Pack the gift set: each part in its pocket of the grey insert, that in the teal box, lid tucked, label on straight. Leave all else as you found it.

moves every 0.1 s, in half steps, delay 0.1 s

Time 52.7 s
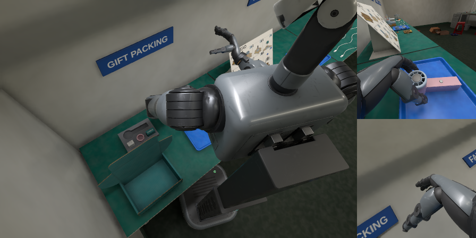C561 R546655443404507527522457588096t517487622i529606623m506607625r482607621e655670354 L557756404532585458420500439069t516497624i527411625m506412625r487459567e483666353

Lt500497500m500505500
Li500504500m500505500
Lt500497500i500504500m500505500
Lt500497500i500504500m500505500
Lt500497500i500504500m500506500
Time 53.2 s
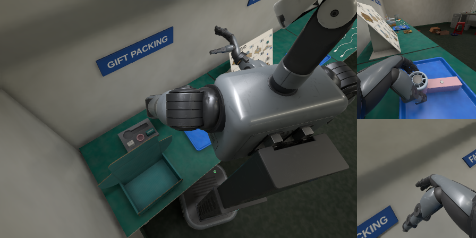C561 R546655443404507527522457588096t517487622i529606623m506607625r482607621e655670354 L557756404532585458420500439059t517493624i527417625m506418625r487459567e483666353

Lt500497500i500505500m500506500
Lt500501500i500505500m500500499
Li500505500
Li500501500m500502500
Lt501489499i500504499m500507499r500500499
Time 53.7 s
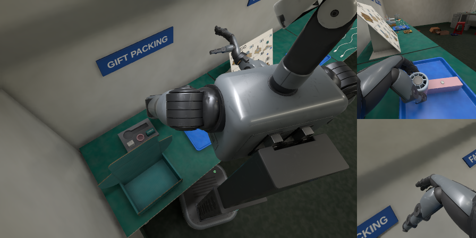C561 R547655443404507527522457588096t517487622i529606623m506607625r482607621e655670354 L557756404532585458420500439055t517493624i526423625m506421624r487459567e483666353

Lt501478498i499509498m500511498r500500497
Lt502471496i499512498m500513496
Lt502473496i499512498m500513496r500500497
L500500500t502472496i499514498m500515496r500500497
Lr500500497
Lr500500497
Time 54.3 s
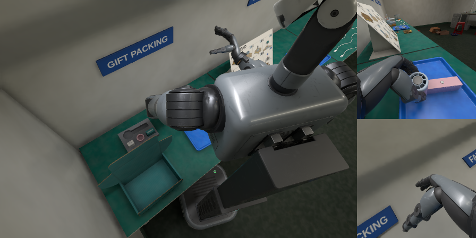C561 R546655443404507527522457588096t517487622i529606623m506607625r482607621e655670354 L557756404532585458420500439050t516490624i526424625m506424624r487459563e483666353

hold
L500486500r500500497
L500462500
L490436495500498500500
L476418489500496500500r500499498
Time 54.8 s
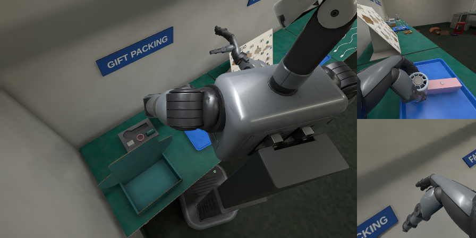C561 R547655443404507527522457588096t517487622i529606623m506607625r482607621e655670354 L557754404532585458420500439050t516491624i526424625m506424624r487459559e479664353

L455422474497492500500
L431438460496488498500
L416450452494486500500r500498499
L410458449493484498500
L409462448493484498500
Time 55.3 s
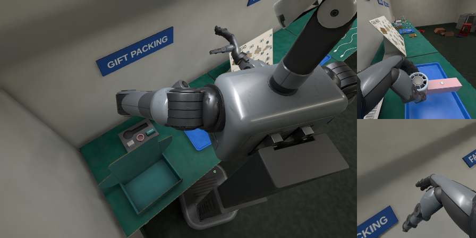C561 R546656443404507527522457588096t517487622i529606623m506607625r482607621e655669354 L543734397535585460426498432050t516491624i526424625m506424624r487458556e456650346

L409464448494484500500
L409464450494484500500
L408468449493484501500
L407466452493482501500
L406464453494480500500
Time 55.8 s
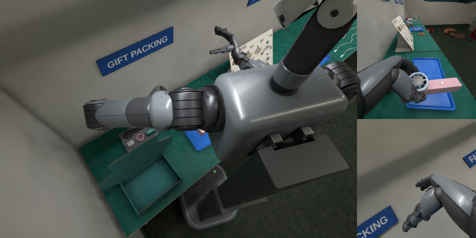C561 R546655443404507527522457588096t517487622i529606623m506607625r482607621e655669354 L520725384540583462437495423050t516491624i526424625m506424624r486457556e440636324

L406462456494478500500
L406458459494474500500
L407456463494470500500
L407454466496466501500t503471495
L412452472497464503500
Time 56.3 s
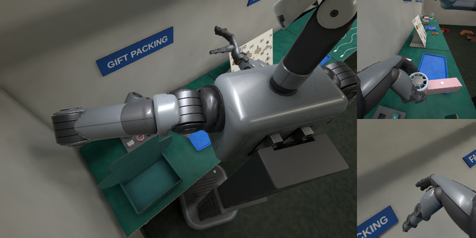C561 R546655443404507527522457588096t517487622i529606623m506607625r482607621e655669354 L492713371549582469458490410050t516491624i526424625m506424624r486457556e435615303

L420454478499464501500
L430456485497464500500
L435460491499462501500
L439466496499462501500
L441476494499462501500
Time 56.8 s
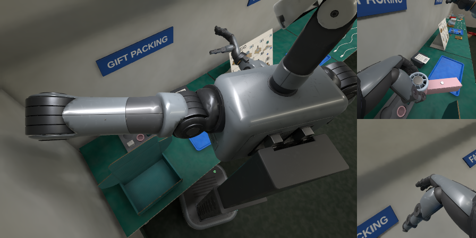C561 R546655443404507527522457588096t517487622i529606623m506607625r482607621e655669354 L472702367555582484488489401050t516490624i526424625m506424624r486457556e439589297

L439488496500460503500
L439500496500460503500
L441514497500462503500
L442530499501462504500
L445546502501462504500
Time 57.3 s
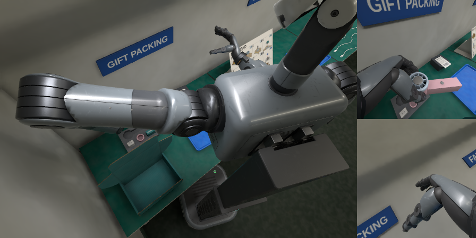C561 R547655443404507527522457588096t517487622i529606623m506607625r482607621e655670354 L454699366555583506528488405050t516490624i526424625m506424624r486457556e443580297

L446562503500462503500
L447578505501462504500
L449590506501464504500
L452596506501464504500
L452598506501466504500t504472496
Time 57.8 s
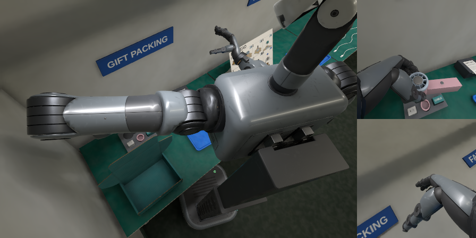C561 R547655443404507527522457588096t517487622i529606623m506607625r482607621e655670354 L440715367548585524557491418050t516490624i526424625m506424624r486457556e437595297

L460600504501472504500
L474600504501482504500
L487590504500490503500
L496570501
L500544500
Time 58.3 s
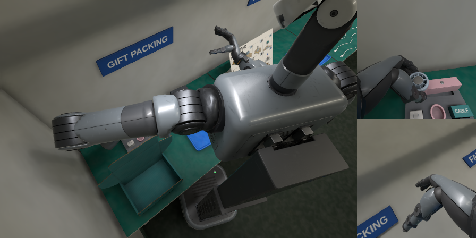C561 R546655443404507527522457588096t517487622i529606623m506607625r482607621e655670354 L429744369538586535576493435050t517491624i526424625m506424624r486457556e436620302

hold
hold
L500498500
hold
L500502503501502499500
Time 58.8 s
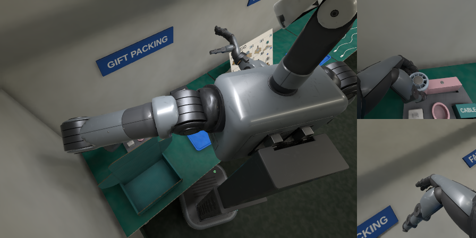C561 R546655443404507527522457588096t517487622i529606623m506607625r482607621e655670354 L429749369537586535576494435050t517491624i526424625m506424624r486457556e437626302

L498504507502508496500
L498506504500508494500t501471495
L499506501500504497500
L501506501
L500506500
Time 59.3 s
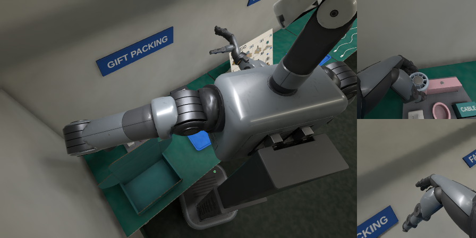C561 R546655443404507527522457588096t517487622i529606623m506607625r482607621e655670354 L429751370541585534573492432050t516490624i526424625m506424624r486457556e438628301

L500506500
L499504501503500500500
L500504500506500503500
L503508497507500505500
L503514494507500505500
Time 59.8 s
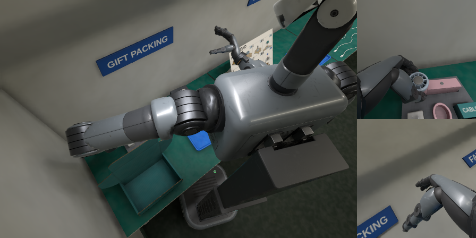C561 R546655443404507527522457588096t517487622i529606623m506607625r482607621e655670354 L429752371540584536573495431050t516491624i526424625m506424624r486457556e438631301

L503520492506500503500
L503520492
L502520493500500500500
hold
hold
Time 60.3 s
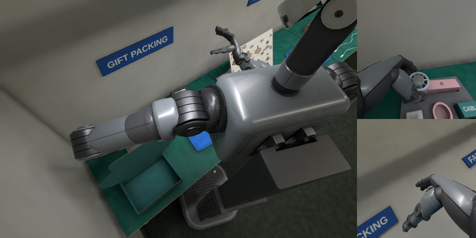C561 R547655442404506527522457588096t517487622i529606623m506607625r482607621e655669354 L429753370537584540573501431050t518491624i526425625m506425624r486457556e439634300

hold
L500506494
L499496496496498498500
L499488499493498495500
L497480500492500494500
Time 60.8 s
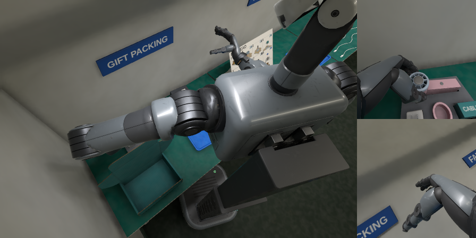C561 R547656443404507527522457588096t517487622i529606623m506607625r482607621e655670354 L429753370537584539573499431050t517491624i526425625m506424624r486457556e439632300

L500478503493500495500t503472496
L501480501495500494500
L501488501496500496500
hold
L499498501
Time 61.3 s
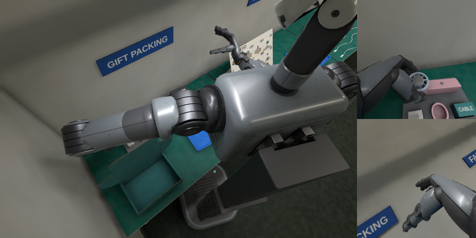C561 R547655443404507527522457588096t517487622i529606623m506607625r482607621e654670354 L429749370541585534573492432050t517491624i526425625m506424624r486457556e437627301

hold
hold
hold
hold
L503498500
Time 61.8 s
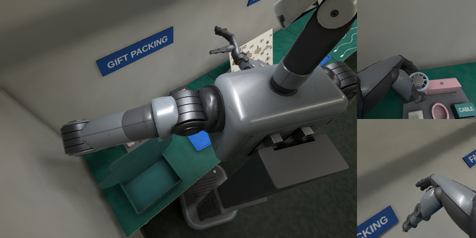C561 R546655443404507527522457588096t517487622i529606623m506607625r482607621e655670354 L429749370541585534573492432050t517491624i526425625m506424624r486457556e437626301

Lt504471496m500515496
hold
hold
L499508501503500497500
L499518501505500493500
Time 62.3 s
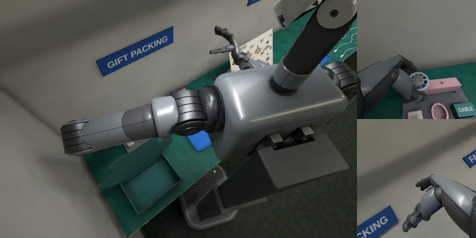C561 R546655443404507527522457588096t517487622i529606623m506607625r482607621e655670354 L429749370541584534573492432050t518491624i526425625m506425624r486457556e437626301

L499518499
L499510499
L500506503503498500500
L500504503504500502500
L501506499507500505500
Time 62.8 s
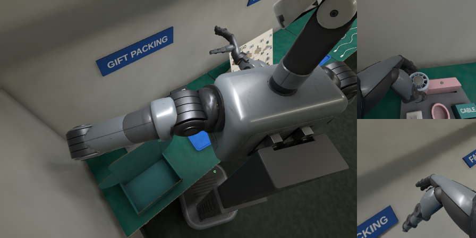C561 R546655443404507527522457588096t517487622i529606623m506607625r482607621e655670354 L429752371544582537573492432050t518491624i526425625m506425624r486457556e439632300

L502510496508500506500
L503514494507500505500
L503516494
L503510497501498501500
hold
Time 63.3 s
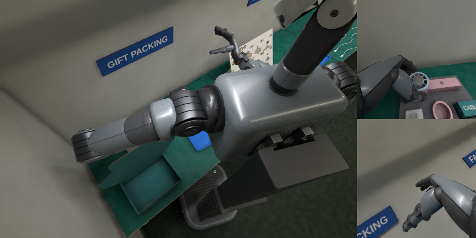C561 R546655443404507527522457588096t517487622i529606623m506607625r482607621e655670354 L429756370541582541573498431050t518491624i526424625m506425624r486457556e440636299

hold
L501500499t501478498i499510498m500511497
Lt500493500i500504500m500504500
Lt500501500i500499500m500499500
Li500498500
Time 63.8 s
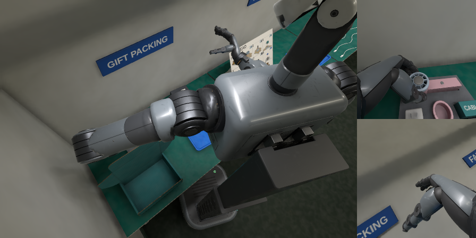C561 R546655443404507527522457588096t517487622i529606623m506607625r482607621e655670354 L429756370540582541573498432052t517492624i526424625m506424625r486457556e441636299

Lt501501500i500498500m500498500
Lt501502500i500498500m500498500
Lt500505500i501493500m500493500r500501502
Li501490500m500490500r500502506
Lt499502500i501492500m500492500r500503506
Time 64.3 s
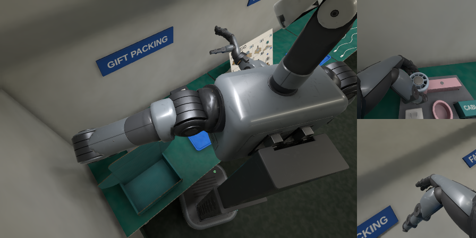C561 R546655443404507527522457588096t517487622i529606623m506607625r482607621e655670354 L430756370540582541573498432061t518496624i527418625m506418625r486457557e441636299

Lt499498500r500502507
Lt499497500r500501505
Lt500497500r500500504
Lt500498500
hold
hold
